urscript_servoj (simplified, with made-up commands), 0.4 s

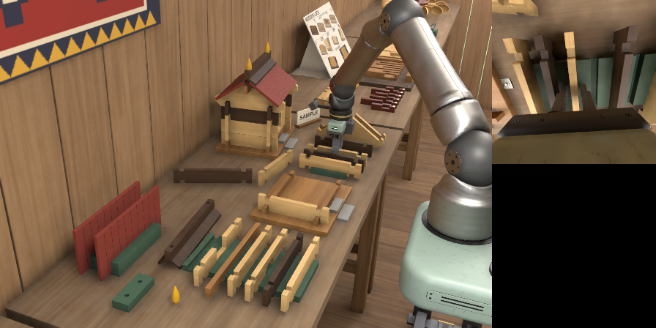R joints 47 48 -2 91 3 41 -50, 422 -428 36, 0 1 -100, -1 -100 -1, 24. Torso joints 532. Base. Camera 78 1155 787, 34 -83 -45, -92 -38 1
servoj([0.8148, 0.8464, -0.0424, 1.5809, 0.0546, 0.7185, -0.8756])
rq_move(199)
set_torso([0.532])
set_base([0.000, 0.000, 0.0000])

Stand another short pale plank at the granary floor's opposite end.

servoj([0.8147, 0.8453, -0.0425, 1.5811, 0.0547, 0.7190, -0.8756])
rq_move(254)
